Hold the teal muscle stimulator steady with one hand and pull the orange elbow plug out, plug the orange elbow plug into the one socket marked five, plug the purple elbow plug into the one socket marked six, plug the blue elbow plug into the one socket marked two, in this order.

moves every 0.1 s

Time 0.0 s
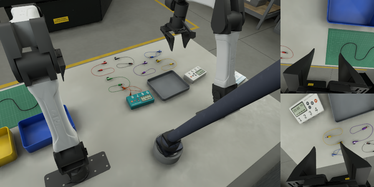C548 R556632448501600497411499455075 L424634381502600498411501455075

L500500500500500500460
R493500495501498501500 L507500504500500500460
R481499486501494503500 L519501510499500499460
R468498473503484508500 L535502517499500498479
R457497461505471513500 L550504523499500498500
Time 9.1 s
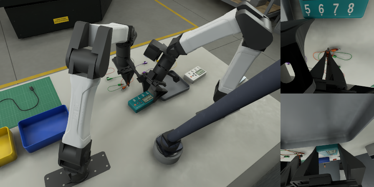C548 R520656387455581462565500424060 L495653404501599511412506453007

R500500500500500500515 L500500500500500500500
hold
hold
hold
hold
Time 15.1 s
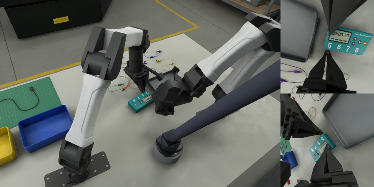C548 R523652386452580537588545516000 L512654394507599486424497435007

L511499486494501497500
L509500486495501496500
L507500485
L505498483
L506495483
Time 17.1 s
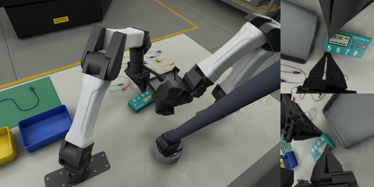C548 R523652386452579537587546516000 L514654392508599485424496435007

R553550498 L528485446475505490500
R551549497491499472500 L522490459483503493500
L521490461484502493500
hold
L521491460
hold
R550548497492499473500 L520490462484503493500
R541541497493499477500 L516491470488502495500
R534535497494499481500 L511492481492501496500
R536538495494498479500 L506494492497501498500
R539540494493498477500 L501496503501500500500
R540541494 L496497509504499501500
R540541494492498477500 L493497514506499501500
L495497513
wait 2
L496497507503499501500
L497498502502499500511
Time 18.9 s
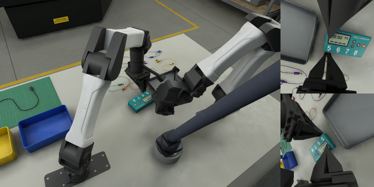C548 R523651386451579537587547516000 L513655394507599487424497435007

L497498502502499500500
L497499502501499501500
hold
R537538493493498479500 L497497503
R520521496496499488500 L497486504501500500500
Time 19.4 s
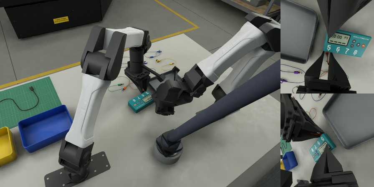C548 R522651385450579537587547516000 L512654394507599488424498434018

R504503501499500497500 L495474502
R501491502500500499500 L488471492
R503481502 L481476478
R509469507497503498500 L475481467
R513463512494507498500 L471485459501500501500
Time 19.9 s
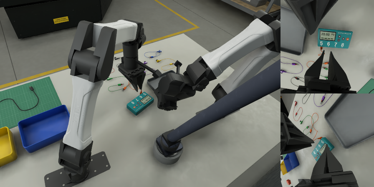C548 R525643388453580538588545513000 L505643385508599489424498434018

R516465521492514496500 L468489453
R516471527489520492500 L467491449501500502500
R512478533486526490500 L465493446502499502500
R507483537484530491534 L464493446503499502500
R500493544483533492500 L468492459504498504500
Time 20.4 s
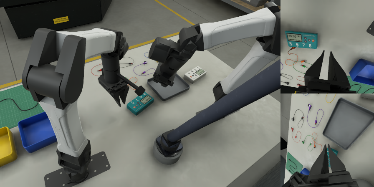C548 R530631403479592533589532469017 L489639360505600492425499433018

R495502549483532493500 L478491480505497506500
R491511553483532494500 L496493513504497505500
R490517554484530495500 L511496538502499504500
R488522554485528496500 L517499549
R488526553487524497500 L515500541501500502500
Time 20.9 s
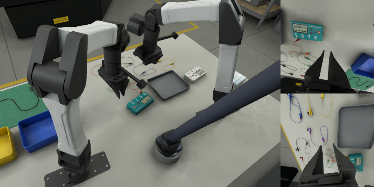C548 R523637429499599513563511423034 L490636371499600497427497431018

R489528551489520498500 L510499526
R491529548491517498500 L507500515
R493528540493511499500 L503500507500500500500
R495527531496506499500 L501501503
R498523519498503499500
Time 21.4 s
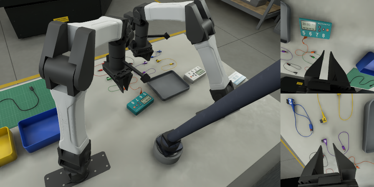C548 R518649448502600502547501412034 L492636377499600498427498431018

R500518510
R500510504
R499505502
hold
hold
R499506502499499501500
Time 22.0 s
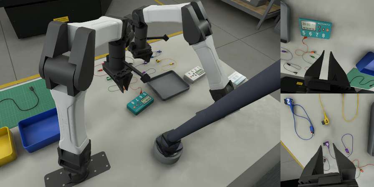C548 R518653450502600502546500411034 L492636377499600498427498431018

R499509504500498501500
R499513503
R500517501
R501517501
R501514500
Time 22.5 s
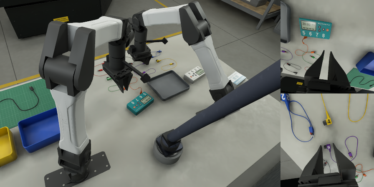C548 R518658451501600502547501412034 L492636377499600498427498431018

R501510501
R501510500500499500466
hold
hold
hold
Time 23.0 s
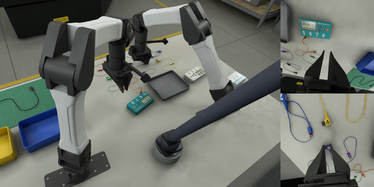C548 R518658450502600502548501412018 L492636377499600498427498431018

R499511503500500500500
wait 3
R501493503500495500500
R504477502501489500500
R507473503501476500500
R508478505502465501500
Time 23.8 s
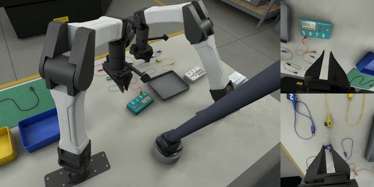C548 R520653450503600501561500421018 L492636377499600498427498431018

R505492501502467501500
R502505496501477500500
R500514497500489500500
R500514498499496499500
R499508499
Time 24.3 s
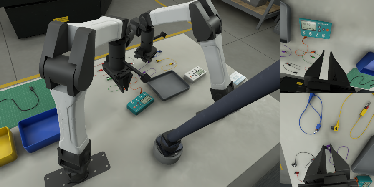C548 R521655450501600503584500446018 L492636377499600498427498431018

R499505499
R499503499500500500500
hold
hold
R500506499
R499508498
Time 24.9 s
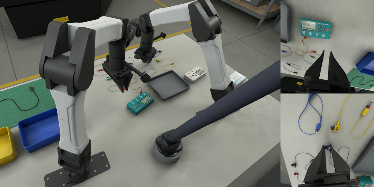C548 R521656450501600503584500446018 L492636377499600498427498431018

R498509497
R500509498499500500500
R501509498
R499509498
R500508499
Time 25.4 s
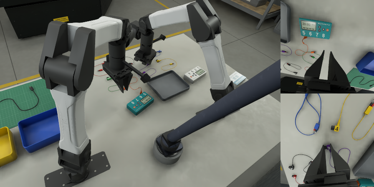C548 R521658449501600502584500446018 L492636377499600498427498431018

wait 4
R500502500500500500500 L487500496500498500500
R500498501500500500513 L473500490501495500500
R498498500 L460500481501490500500
R498496499 L454500473501485500500
R498486499502500499500 L453499466500482500500
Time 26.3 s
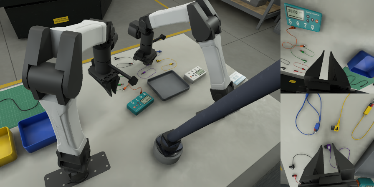C548 R521657449502600502584500446031 L479636370499600499437498422018

R498476497506501495500 L456499461499481500500
R496474494513501488500 L466499463499484500500
R496479492520501482495 L475500468499488499500
R496486491526500480500 L484500477499493499500
R497491492528499481500 L491500484
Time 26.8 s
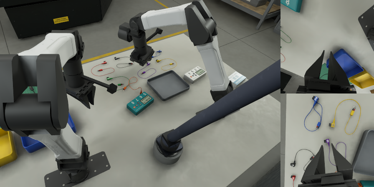C548 R520648446522594527583496445026 L463636355499600498458497409018

R497496492526498485500 L496499490500499500500
R498500493521498489500
R499505494514498494500
R500508496508499497500 L501500497499500499500
hold
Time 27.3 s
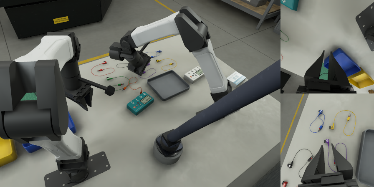C548 R518647444534577554584501446026 L462636353499600498459498409018

R500504499
hold
hold
R502505503
R505509506499500499500
R505514504498500499500
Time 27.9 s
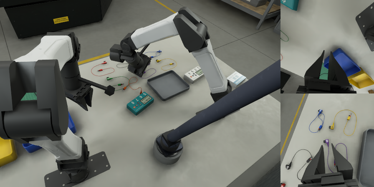C548 R519649444534576555584501446026 L462636353499600498459498409018

R504515504
R503515502
R502514501
R501511500
R501508500
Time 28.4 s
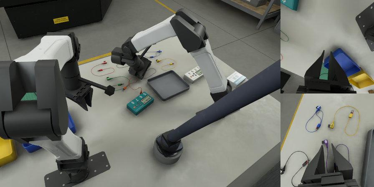C548 R520654445534576555584501446026 L462636353499600498459498409018

hold
hold
hold
R501504501499501500500
R501504502498501500500
R500506502
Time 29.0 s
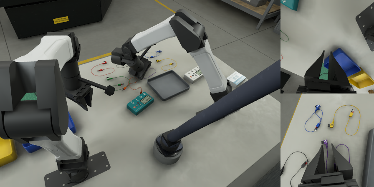C548 R521655445535577553584500446026 L462636353499600498459498409018

R500508502
R501511501
R502514500
R502514500
R502514500499500500474
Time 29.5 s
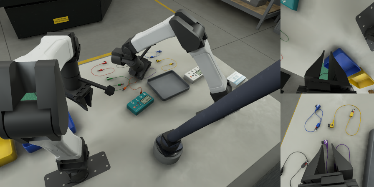C548 R520656446534577554584500446026 L462636353499600498459498409018

hold
R503515501
R501515501
hold
hold
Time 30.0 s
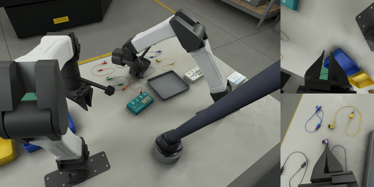C548 R521655446535576555585500447000 L462636353499600498459498409018

hold
hold
R501509500499501501520
R501502500500500500500
R500499500
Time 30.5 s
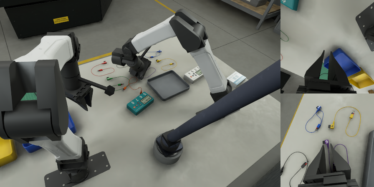C548 R520655446535576555585500447020 L462636353499600498459498409018

R500496501
R500494501
R499492501
hold
hold
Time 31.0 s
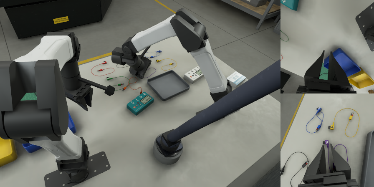C548 R521653446536576555585499447020 L462636353499600498459498409018

hold
hold
R501503501500502503500
R503510500499504504500
R503512500
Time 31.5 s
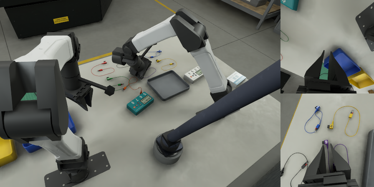C548 R521655446534577554583501445020 L462636353499600498459498409018

R502512500
R502511499
hold
R503510500499501499480
hold
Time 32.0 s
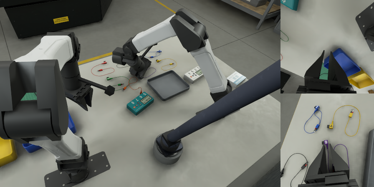C548 R521656446535577554583501445005 L462636353499600498459498409018

hold
hold
hold
hold
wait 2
R496493498500501501500
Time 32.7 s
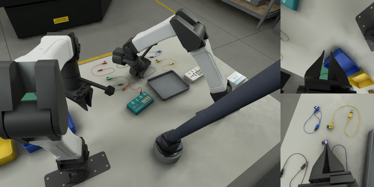C548 R521656446535577554583501445002 L462636353499600498459498409018

R489476496502503504500
R478473495509513516500
R467475492517523529500
R461480491521530539500
R462485492520533543500
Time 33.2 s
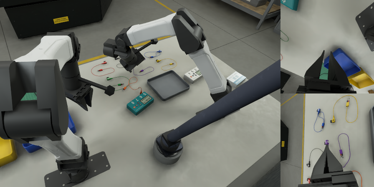C548 R511644443525576560559537429000 L462636353499600498459498409018

R467490492518534543500
R470492491516534544500
R470490490514534546500
R469488489511533548500
R468488488509532549500
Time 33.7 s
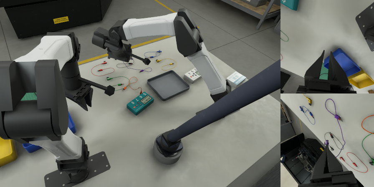C548 R496641438505572569472568432000 L462636353499600498459498409018

R469488487508531550500
R470490485506530550500
R472493483504530550500
R476502481502526545500
R484512481500521538500
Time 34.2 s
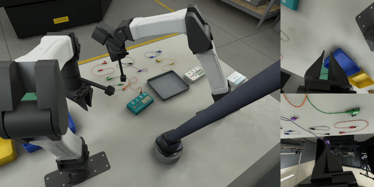C548 R482639430486563576406516469000 L462636353499600498459498409018

R497519488499512523500
R508521496
R510516498
R507509498
hold
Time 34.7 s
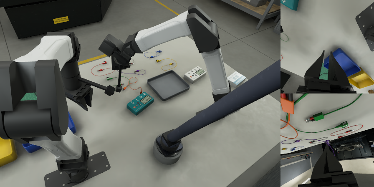C548 R483648427482561577402497480000 L462636353499600498459498409018

R502499500
R501498500
hold
hold
hold
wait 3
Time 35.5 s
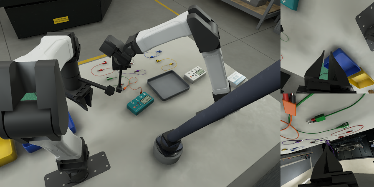C548 R484648427482561577402497479000 L462636353499600498459498409018

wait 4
R500498499500499500500
R500499498500497501500
R502500498500496501500
R503501496500494500500
R504501497500494500500
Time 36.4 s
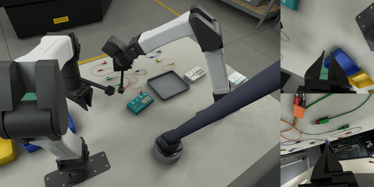C548 R484649426478561576403497475000 L462636353499600498459498409018

R503502495500493500500
R503502496500494500500
R503502495500494500500
R503501496500495500500
R503500498500496500500
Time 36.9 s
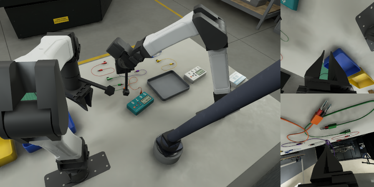C548 R486651424471561573406498465000 L462636353499600498459498409018

R501499498501497501500
R501499499
R501499501500499501500
hold
hold
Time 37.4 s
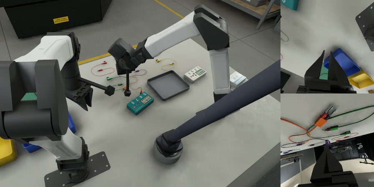C548 R486651423469561573407497462000 L462636353499600498459498409018

hold
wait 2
R500497500500500501513
hold
hold
R500497501
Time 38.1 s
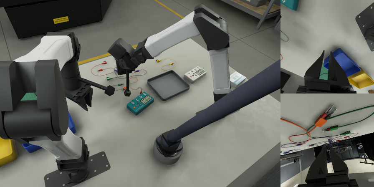C548 R486651423469561573407497463013 L462636353499600498459498409018

hold
hold
hold
R500497500499500500500
R501497500497500500500
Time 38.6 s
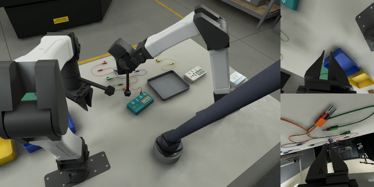C548 R486652423469562572407498463013 L462636353499600498459498409018

R501498498496500499500
R501500497495500498500
R501499496494500498500
R501499496493500498500
R502500495493500497500
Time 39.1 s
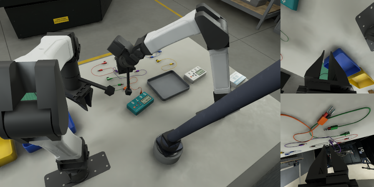C548 R487651422471569567407498462013 L462636353499600498459498409018

R502501495493500497500
R503502495493500497500
R503501495493501497500
R503501494493501497500
R501500494493500497500
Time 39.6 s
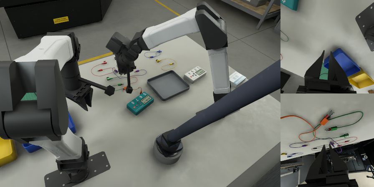C548 R489651419475577559407498463013 L462636353499600498459498409018

R502500494492500497500
R502500495493500497500
R502501495494500498500
R501501496495500498500
hold
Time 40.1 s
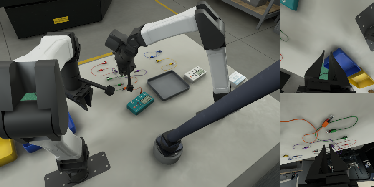C548 R490651416478584550407498463013 L462636353499600498459498409018

R500500499497501499500
hold
R500501500
hold
hold
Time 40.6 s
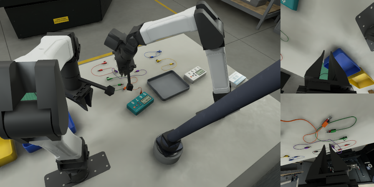C548 R490651416479585549407498463013 L462636353499600498459498409018

hold
hold
hold
hold
hold
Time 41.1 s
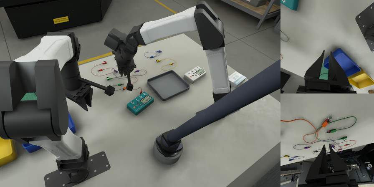C548 R490651416479585549407498463013 L462636353499600498459498409018

hold
hold
hold
hold
hold
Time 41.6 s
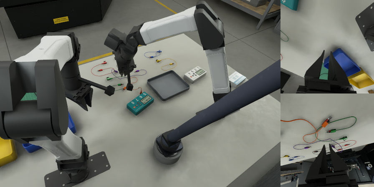C548 R490651416479585549407498463013 L462636353499600498459498409018

hold
hold
hold
hold
hold
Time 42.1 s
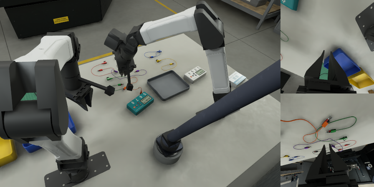C548 R490651416479585549407498463013 L462636353499600498459498409018

hold
hold
hold
hold
hold
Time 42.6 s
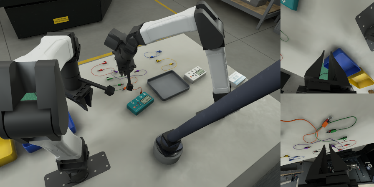C548 R490651416479585549407498463013 L462636353499600498459498409018

hold
hold
hold
hold
hold
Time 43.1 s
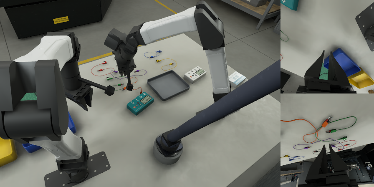C548 R490651416479585549407498463013 L462636353499600498459498409018

hold
hold
hold
hold
hold
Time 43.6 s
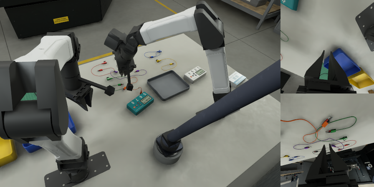C548 R490651416479585549407498463013 L462636353499600498459498409018

hold
hold
hold
hold
hold
